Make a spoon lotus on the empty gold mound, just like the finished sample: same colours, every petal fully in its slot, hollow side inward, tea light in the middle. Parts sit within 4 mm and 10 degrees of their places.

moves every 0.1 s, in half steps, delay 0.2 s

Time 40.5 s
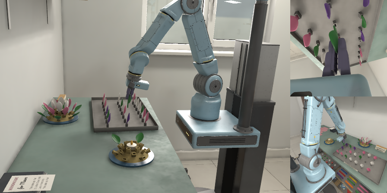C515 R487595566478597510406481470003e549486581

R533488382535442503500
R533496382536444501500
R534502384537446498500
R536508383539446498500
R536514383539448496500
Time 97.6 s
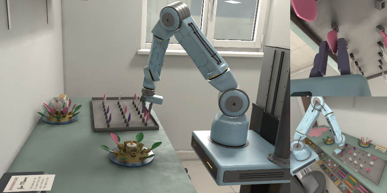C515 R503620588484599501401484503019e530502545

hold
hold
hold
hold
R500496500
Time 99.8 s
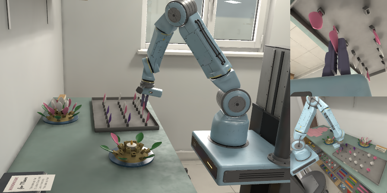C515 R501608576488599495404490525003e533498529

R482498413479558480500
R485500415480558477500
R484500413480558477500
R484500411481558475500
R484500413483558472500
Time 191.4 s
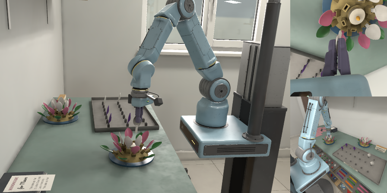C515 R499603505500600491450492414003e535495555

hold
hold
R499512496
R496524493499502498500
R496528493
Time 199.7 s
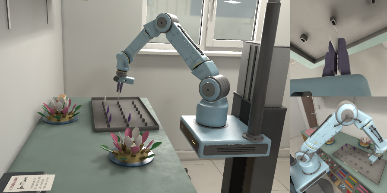C515 R466611656484599500401484502003e529510623

R538466422504472499500
R542466404506456498500
R541470394508442498500
R541474392507434496500
R539476388507430496500e546462460
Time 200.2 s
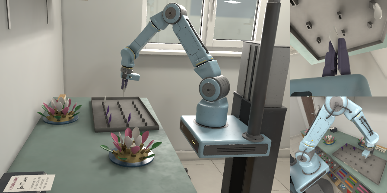C515 R475603637484599501404485476003e537499613

R537478387508430498500
R537478387508430498500
R534480386506432498500
R534482384506432498500
R532484386506432498500
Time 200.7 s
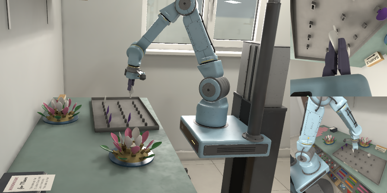C515 R486596604487599499444491417003e551487598

R531484383506430498500
R532486384506432498500
R532488384506432500500
R529490383504430501500
R529492383504430501500e501498479
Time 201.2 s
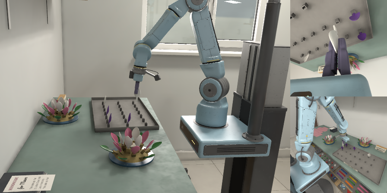C515 R496592572489599497506498400003e557483586

R527494384504432501500
R526498386504434499500
R524500381504430499500
R523502383503430501500
R522506386503432501500
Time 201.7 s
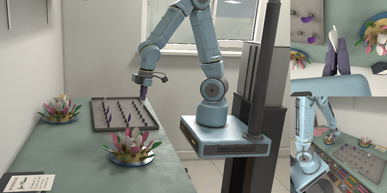C515 R503590540492600496567502425003e554484580

R520512386503432501500
R515520384503432501500
R510528389503436503500
R503540400501450504500
R496550415501466502500e429550443
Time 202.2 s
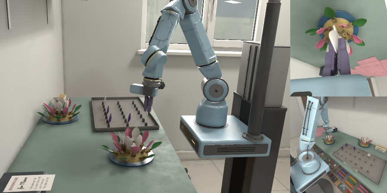C515 R508594509494600494598505481003e537491569

R490548444500482500500
R490538476500494500500
R496520493
hold
hold
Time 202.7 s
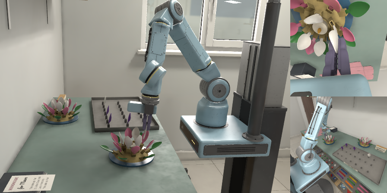C515 R507605496494600493600506498003e526500559

hold
hold
R493510498
R488520495498500501500
R488526495
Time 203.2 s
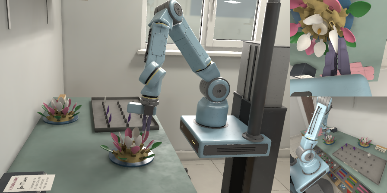C515 R506606496494600493600506498003e524501558

R493524498
R496520499
R496518499
R496514499
R497510499
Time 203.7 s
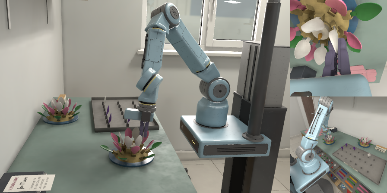C515 R504611495494600492600506498003e522503556

hold
hold
R500500500
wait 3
R500500500500500500513
hold
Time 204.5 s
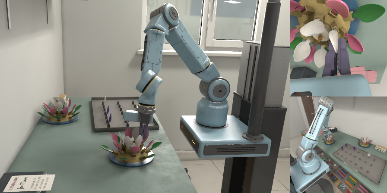C515 R504613495494599492600506498003e521504555

hold
hold
R502498499
R506492500
R511480503
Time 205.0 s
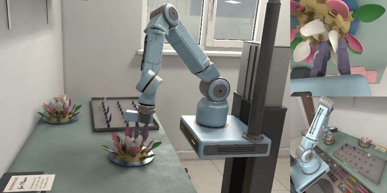C515 R504613495494599492600506498019e521504555

R509460503
R504450507
R497460518
R488476535
R476486562
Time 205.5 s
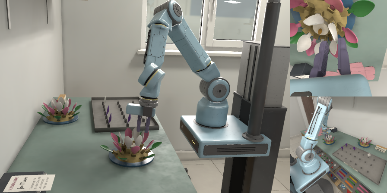C515 R506605496493599492600506498019e525500559

R467492586
R460498603503500501500
R455502615503500503500e513490572
R456502617e511494574
R454504618503500501500e512496570
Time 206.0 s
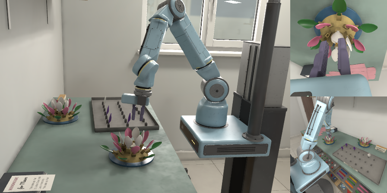C515 R499601514493599493600507498019e529496573

R454504618503500503500e511500566
R455504615503502503500
R455506615503502503500
R455508615
R456508617503500503500
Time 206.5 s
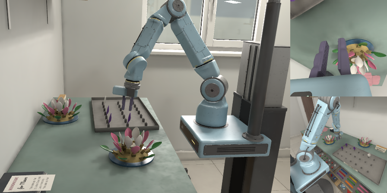C515 R485602549490599495599510497019e533495595

R456506617
R455506614503500503500e503522566
R455508615
R454508616503500503500
R455508614
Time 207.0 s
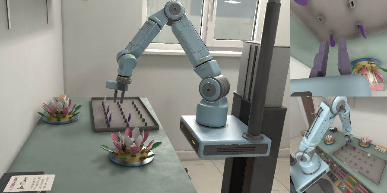C515 R473604581488599497599512497019e534501613

R455510615503500503500
R455510615503502503500
R455510614
R456512611503500503500
R459512606e491548551
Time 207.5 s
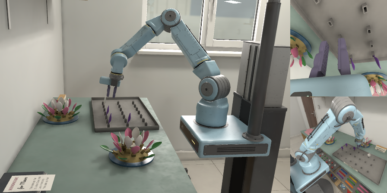C515 R460606612485599499599515497019e533510627

R465512587
R474514563
R484512535
R494506513
R499502503
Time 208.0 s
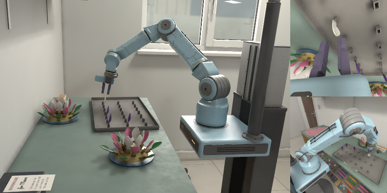C515 R451610636484599500599516497019e530520637

hold
hold
R499512498
R497526497
R495532497502500499500
R496530499
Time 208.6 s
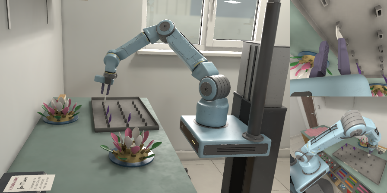C515 R450612636484599500599516497019e529522637

R494524500
R492516501
R490508501
R492504501
R496502499
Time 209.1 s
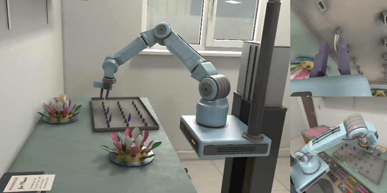C515 R449619636484599501599516497019e526525637

hold
R500500500501500502481
hold
hold
hold
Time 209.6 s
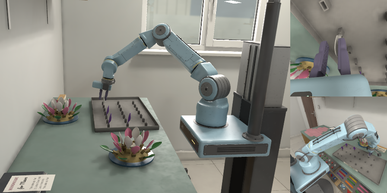C515 R448619636483599501599517497016e526526637

hold
hold
R500500500
R500496500
R500490500
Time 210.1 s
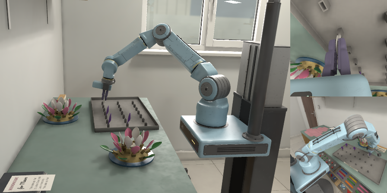C515 R448619636483599501599517497003e526526637

R500476500
R500466500
R500468500497500499500
R500476500
hold
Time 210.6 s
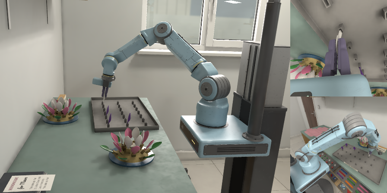C515 R448613636483599501599517498003e527523637

R500496500
hold
hold
R502484493500502500500
R505466482500504500500
R514454451499508498500
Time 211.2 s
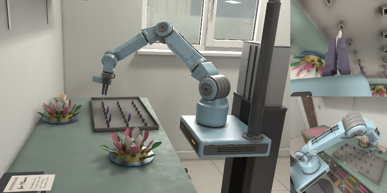C515 R448611636484599500599516497003e528521636

R522452419497514497500e516452459
R529456396496520495500e513448450
R534464384496526493500e510448440
R536472377496528493500
R536478377495530491500
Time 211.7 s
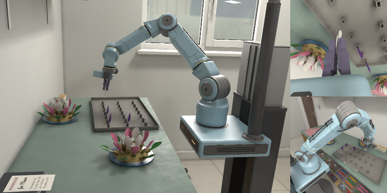C515 R453599617487599500598513484003e532508624

R536480377493530492500
R534484378496528493500
R535486375496528493500
R535488375496530493500
R536492379498530492500e493488441
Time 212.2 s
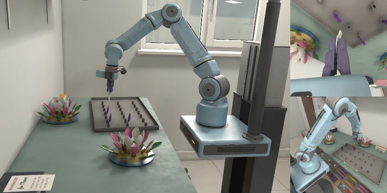C515 R463594583493600499590506457003e532499605

R536494377498528492500
R535496375497530490500
R537498374497530490500
R535504375499528492500
R536510377499528492500
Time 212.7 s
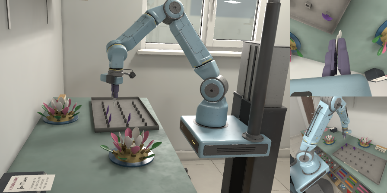C515 R473592549501600497575498434003e529496588

R536516377499530492500
R534522379500528494500e470520434
R533534388500524494500
R528542405499518496500
R519542437499510498500
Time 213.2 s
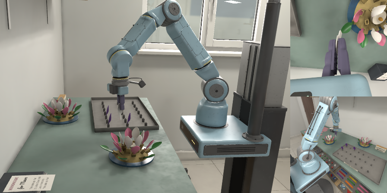C515 R482595519507600497556494418003e524499572

R512536467
R505522490
hold
hold
hold
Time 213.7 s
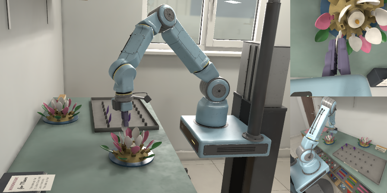C515 R487605504509600496549492413003e518505561

R503510497
R504520494499500498500
R504526494
R504524494
R505520496
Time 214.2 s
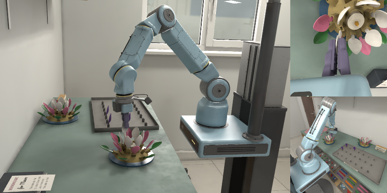C515 R488607503510599496549492413003e516507560

R503516497
R501514497498500501500
R502510499
hold
R500502500
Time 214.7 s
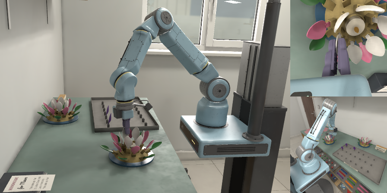C515 R489612502509599495549491413003e515509559

hold
hold
R500502500500500500513
hold
hold
hold
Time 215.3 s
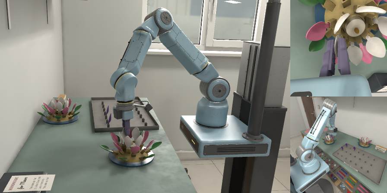C515 R489613502509599495549491413018e515509559

R501494497
R503486495
R501468496
R496446499
R493420504502500499531
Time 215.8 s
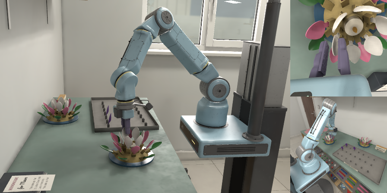C515 R489609502509599495549491413019e517507559

R491400505e538464526
R493394504500500500500
R492398507
R495416504
R495444504
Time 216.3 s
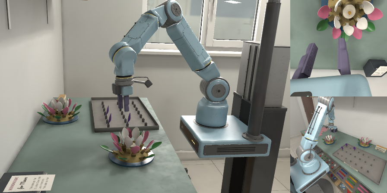C515 R487584503509599496548492413050e527498564

R496470501
R498488501
R500498500
hold
hold
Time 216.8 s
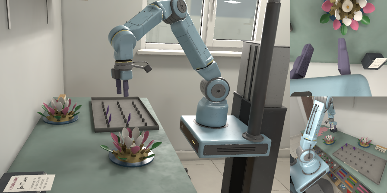C515 R487575503509599496549492413050e530496565

hold
hold
hold
hold
hold
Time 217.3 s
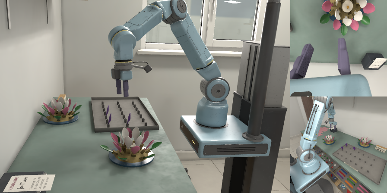C515 R487575504509599496549492413050e530496565

hold
hold
hold
hold
hold
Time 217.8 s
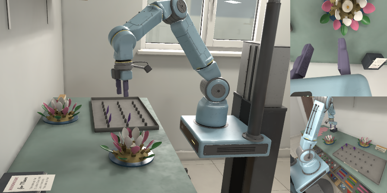C515 R487575504509599496549492413050e530496565

done
